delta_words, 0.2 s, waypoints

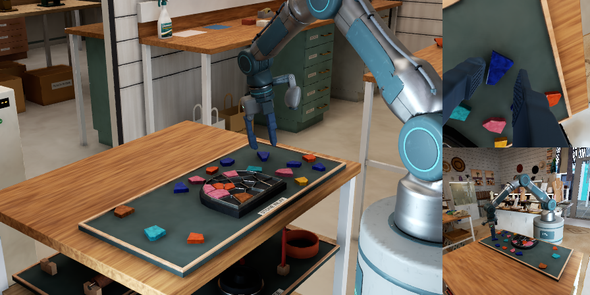R 141 575 1563, 20 98 2, 96 -20 19, 42. Base. Camera 1516, 0 35 93, 100 1 0

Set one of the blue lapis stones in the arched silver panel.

R left 1 down 8 tipaway 0 B500500500
